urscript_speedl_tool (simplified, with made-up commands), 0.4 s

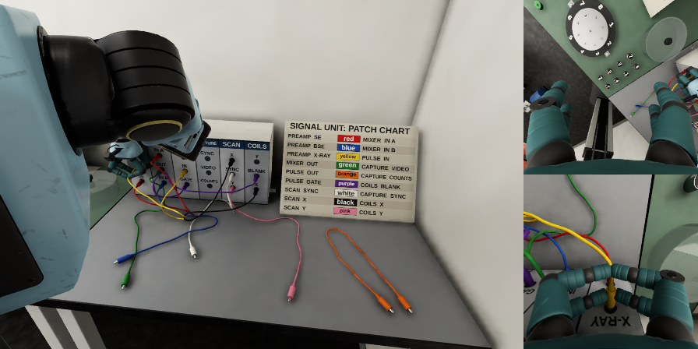R -399 425 731, 0 100 0, -100 0 9, 0, tips 19 -5 107, 19 6 107, -19 11 108, -19 -11 107. L -662 158 547, 0 100 0, 69 0 73, 112, tips 19 66 131, 19 -66 131, -19 -66 131, -19 66 131. Base. Camera 520, 1 48 88, 100 -3 0

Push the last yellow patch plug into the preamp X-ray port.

right: speedl(in_tool([-0.016, 0.001, -0.001, 0.00, 0.00, 0.00]), a=5)
right: rq_move(255)
right: set_thumb([0.000, 0.000, 0.000])
right: set_index([0.000, 0.000, 0.000])
right: set_middle([0.000, 0.000, 0.000])
right: set_ring([0.000, 0.000, 0.000])
left: speedl(in_tool([0.000, -0.001, 0.000, 0.00, 0.00, 0.00]), a=5)
left: rq_move(0)
left: set_thumb([0.000, 0.000, 0.000])
left: set_index([0.000, 0.000, 0.000])
left: set_middle([0.000, 0.000, 0.000])
left: set_ring([0.000, 0.000, 0.000])
set_base([0.000, 0.000, 0.000])
